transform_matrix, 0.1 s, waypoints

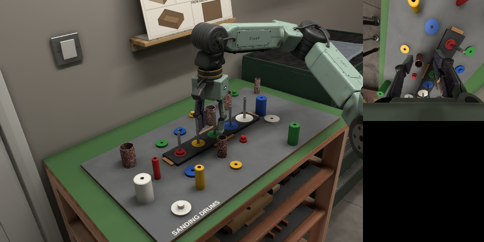R 592 197 139, 1 1 -100, 94 33 1, 48. Base. Camera 44 733 579, 69 -54 -48, -65 -76 -7
matrix: -0.332 0.943 0.008 0.592 0.943 0.332 0.007 0.197 0.004 0.010 -1.000 0.139; gripper: 0.048
base: 0.000 0.000 0.000

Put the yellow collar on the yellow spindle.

matrix: -0.531 0.847 0.000 0.531 0.847 0.531 0.000 0.167 0.000 0.000 -1.000 0.090
